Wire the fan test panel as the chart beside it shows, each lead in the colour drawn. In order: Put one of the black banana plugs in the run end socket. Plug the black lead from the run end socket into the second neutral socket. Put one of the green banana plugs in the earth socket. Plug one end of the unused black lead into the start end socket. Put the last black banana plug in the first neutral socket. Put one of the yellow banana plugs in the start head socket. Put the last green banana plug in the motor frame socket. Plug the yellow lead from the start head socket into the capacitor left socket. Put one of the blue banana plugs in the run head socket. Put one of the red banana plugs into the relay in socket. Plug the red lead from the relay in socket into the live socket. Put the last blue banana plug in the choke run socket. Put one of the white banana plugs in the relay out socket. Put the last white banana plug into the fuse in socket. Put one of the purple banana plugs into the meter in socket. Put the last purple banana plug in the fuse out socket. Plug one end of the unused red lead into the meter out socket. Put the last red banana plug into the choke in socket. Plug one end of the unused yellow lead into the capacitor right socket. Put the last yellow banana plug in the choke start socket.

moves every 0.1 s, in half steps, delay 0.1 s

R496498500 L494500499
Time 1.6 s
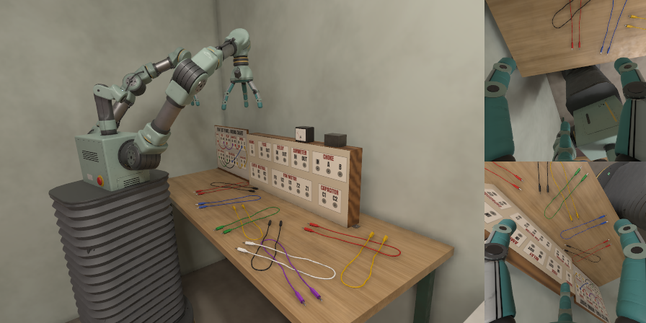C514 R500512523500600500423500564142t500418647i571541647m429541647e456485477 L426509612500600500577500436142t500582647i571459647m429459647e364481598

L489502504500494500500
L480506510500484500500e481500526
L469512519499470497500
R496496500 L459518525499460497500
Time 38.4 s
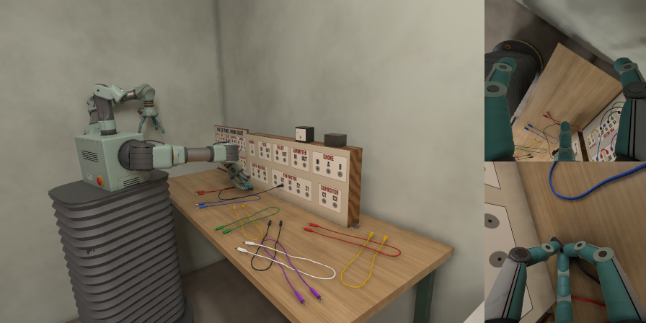C514 R499624596557578473429563533006t500483647i509501642m492501642e479564545 L358547665499600507496493600142t500582647i571459647m429459647e292503641

R459446465499454502500
R461444451499452502500
R479442441500452500500
R497440437500452500500
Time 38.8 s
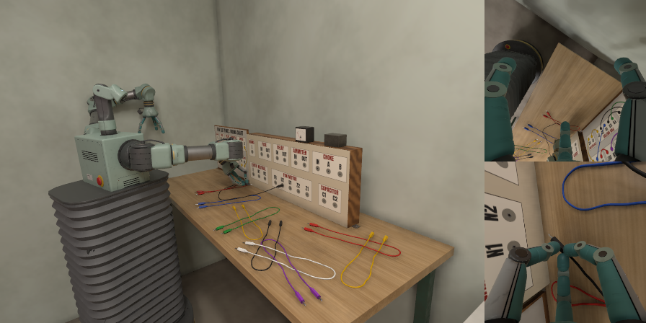C514 R494616591561579489423562515006t500483647i508501642m492501642e485559535 L358547665499600507496493600142t500582647i571459647m429459647e292503641

R516440437499452502500
R529446438499452502500
R546462449499452502500
R557480463499452502500
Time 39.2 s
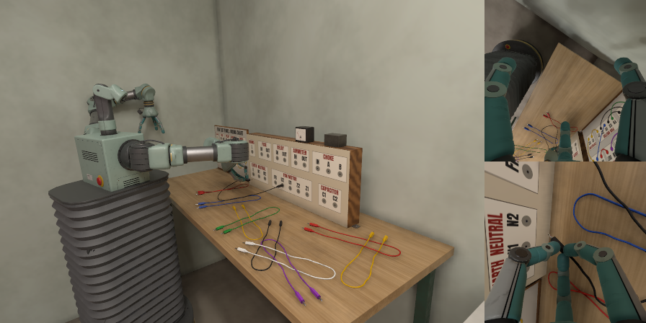C514 R496607581561579506421561493006t500483647i508501642m492501642e490558516 L358547665499600507496493600142t500582647i571459647m429459647e292503641

R556502484498450499500
R547516502498450499500
R534522512499454497500
R523518513501462498500
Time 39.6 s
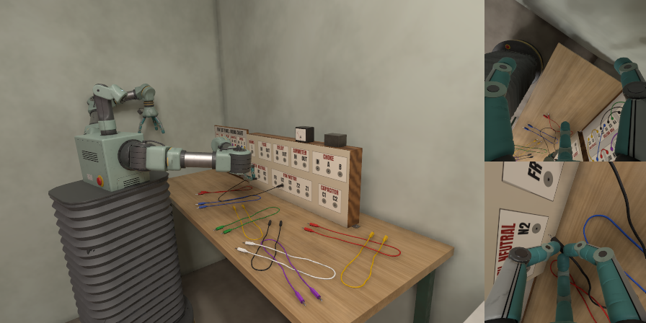C514 R505607577556580521425560472006t500483647i508501642m492501642e491564498 L358547665499600507496493600142t500582647i571459647m429459647e292503641

R511510510501474498500
hold
R498498504
hold
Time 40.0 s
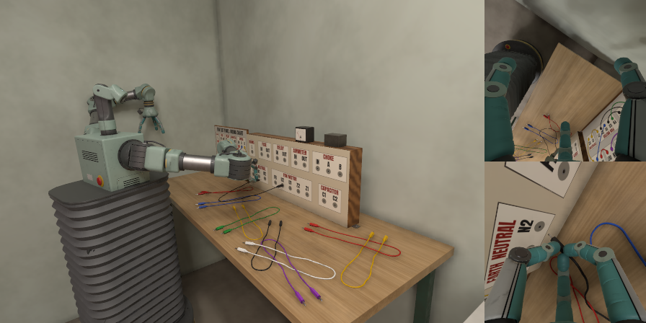C514 R508609579552580531431560459006t500483647i508501642m492501642e491567493 L358547665499600507496493600142t500582647i571459647m429459647e292503641

hold
hold
R507500508503500493500
R517502515506500487500
R521502516506500487500
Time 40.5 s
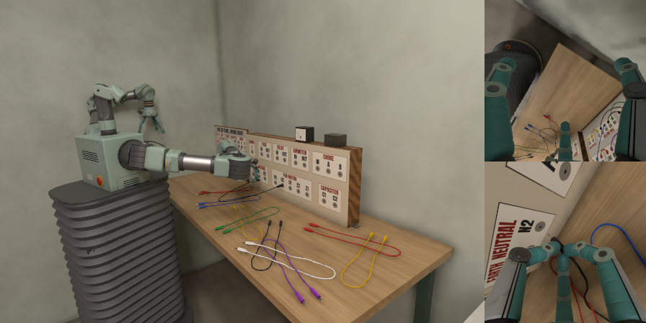C514 R509609579552579532432561459006t500483647i508501642m492501642e490567492 L358547665499600507496493600142t500582647i571459647m429459647e292503641

R517500515
R513498510
R510496511
R510494511
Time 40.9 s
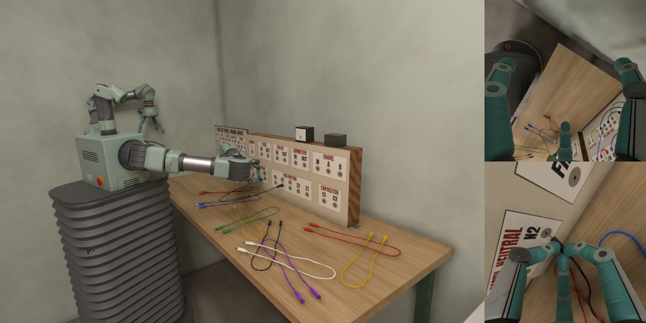C514 R512610581556576534435565461006t500483647i508501642m492501642e490569493 L358547665499600507496493600142t500582647i571459647m429459647e292503641

R512492512
R515492511
R516492512
R518490513
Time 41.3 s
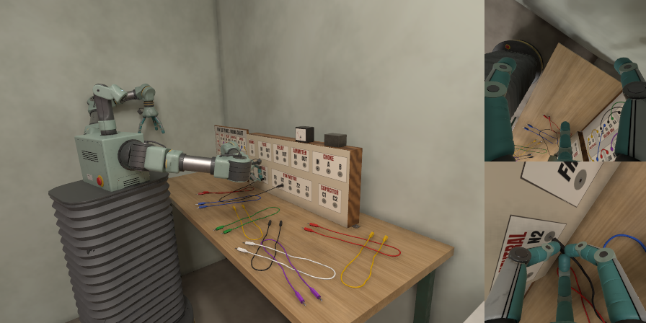C514 R514610582556576534435565461007t500483647i508503642m492503642e490569494 L358547665499600507496493600142t500582647i571459647m429459647e292503641

R517490515
R518488513
R518490513i490493494m510492494
Ri490493494m510492494
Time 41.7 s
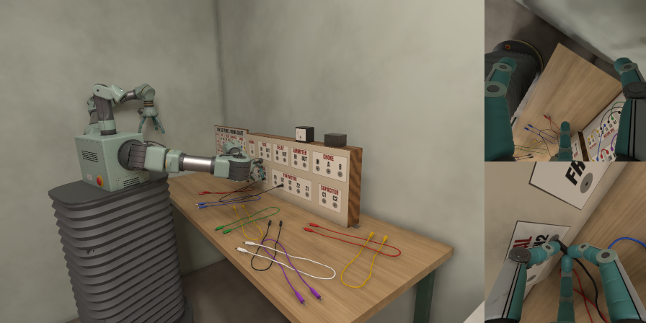C514 R516609584555576534435565460010t500483647i509508643m493508643e490569495 L358548665499600507496493600142t500582647i571459647m429459647e292503641

R515492509
hold
hold
hold
